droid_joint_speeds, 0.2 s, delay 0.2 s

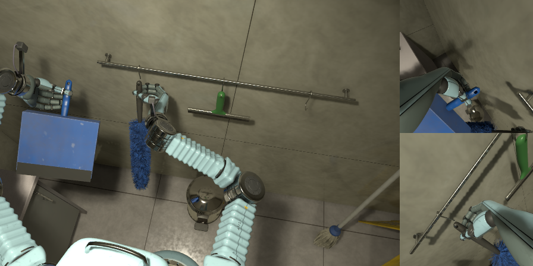R joints 64 31 -44 101 27 -73 155, 646 66 1198, 40 90 -15, 73 -42 -54, 13, tips 16 73 127, 25 103 127, 7 104 127, -11 104 122, -27 122 106. L joints 70 65 -28 74 83 -100 106, 599 281 1241, 12 -86 -49, -32 -50 80, 15, tips 15 -74 125, 24 -105 127, 7 -107 128, -11 -111 124, -28 -126 106. Torso joints 486. Camera 91 -145 2118, 41 1 -91, 5 -100 2

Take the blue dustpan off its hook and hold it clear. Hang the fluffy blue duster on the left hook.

[-0.44, -0.21, 0.09, -0.03, -0.94, 0.52, -0.15, 1.00, 0.000, 0.000, 0.000, 0.000, 0.000, 0.000, 0.000, 0.000, 0.000, 0.000, 0.000, 0.000, 0.000, 0.000, 0.000, -0.02, 0.00, 0.00, 0.01, 0.00, 0.01, 0.00, 1.00, 0.000, 0.000, 0.000, 0.000, 0.000, 0.000, 0.000, 0.000, 0.000, 0.000, 0.000, 0.000, 0.000, 0.000, 0.000, 0.005]
